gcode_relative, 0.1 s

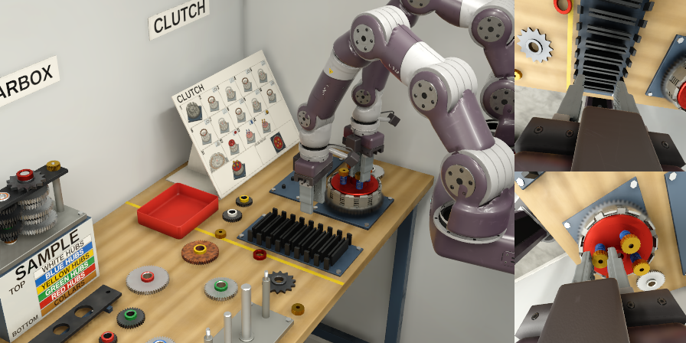R 374 -189 118, 0 0 -100, 89 -45 0, 24. L 427 14 135, -1 0 -100, -14 -99 0, 45. Base. Camera -35 1343 1019, 36 -79 -50, -91 -41 0

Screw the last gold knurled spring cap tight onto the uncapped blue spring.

T1 G91 G1 X0.0 Y0.0 Z0.0 A-0.2 B0.0 C-12.0 S0.0
